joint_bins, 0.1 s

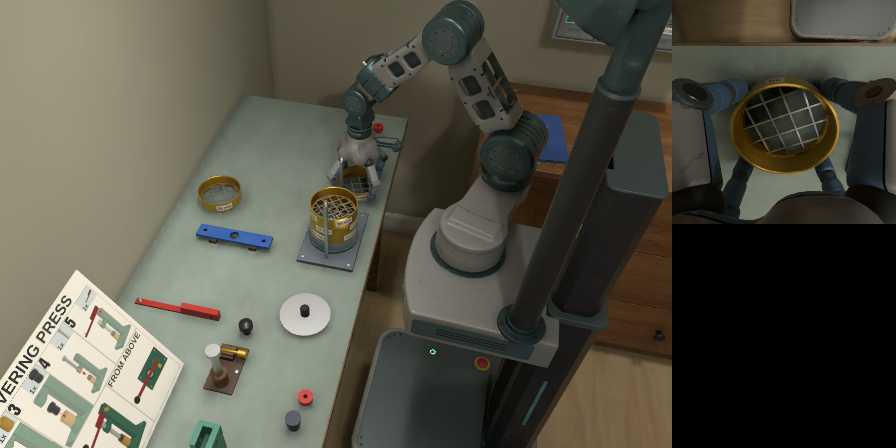R joints 107 -92 32 113 0 35 -62, 360 -252 827, 0 0 -100, 68 73 0, 107, tips 0 -62 158, 63 0 158, 0 64 158, -63 0 158. Torso joints 587. Base. Camera 109 864 1878, 18 -66 -73, -96 -27 0

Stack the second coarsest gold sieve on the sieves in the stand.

128 128 128 128 128 128 128 165 128 129 127 126 128 127 128 126 128 130 128 127 128 128 128 128
